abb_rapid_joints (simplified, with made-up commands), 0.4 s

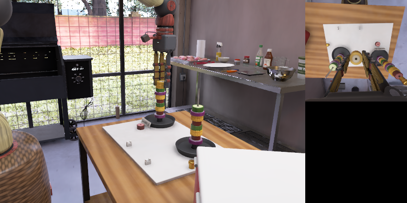R joints 1 18 15 82 1 65 -1, 652 -5 276, -1 1 -100, 0 100 1, 42. Torso joints 304. Camera 117 -834 487, 49 82 -29, 86 -51 1
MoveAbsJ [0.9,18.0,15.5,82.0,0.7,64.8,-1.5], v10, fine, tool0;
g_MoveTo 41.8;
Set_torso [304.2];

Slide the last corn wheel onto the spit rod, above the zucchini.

MoveAbsJ [7.1,26.0,11.0,70.6,0.4,72.7,-7.5], v300, fine, tool0;
g_MoveTo 35.6;
